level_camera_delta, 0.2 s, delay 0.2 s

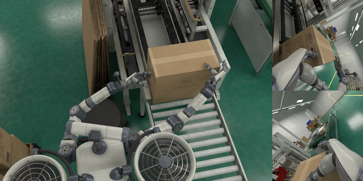R 477 1344 961, -13 6 99, 99 1 13, 96, tips 15 -12 123, 21 106 124, 4 106 125, -13 107 122, -28 104 102. L 57 1363 856, 98 -5 -20, -21 -29 -93, 96, tips 15 12 123, 21 -106 124, 4 -106 125, -13 -107 122, -28 -104 102. Camera 2335, -1 87 50, 100 1 0

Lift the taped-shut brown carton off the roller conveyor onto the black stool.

R480512506499501499500t500500500i500500500r500500500 L517499505500500500500t500500500
